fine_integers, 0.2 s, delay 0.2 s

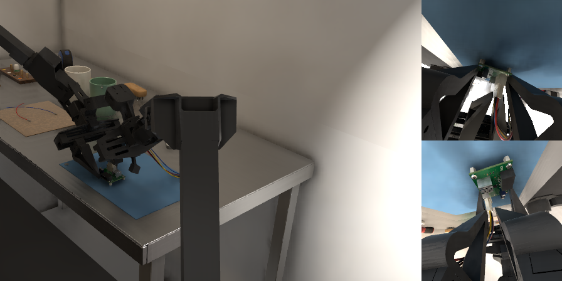R 320 71 49, 2 77 -64, -100 -1 -3, 12. L 309 72 17, -2 -76 -66, 100 -1 -1, 39. Camera -224 -704 520, 68 61 -41, 70 -71 9
32009,7053,4905,-17106,16739,7644,1249,30911,7202,1720,17266,17080,-7972,3880

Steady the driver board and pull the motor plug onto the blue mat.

32023,7083,4848,-17132,16710,7630,9,30911,7203,1720,17274,17076,-7969,3390
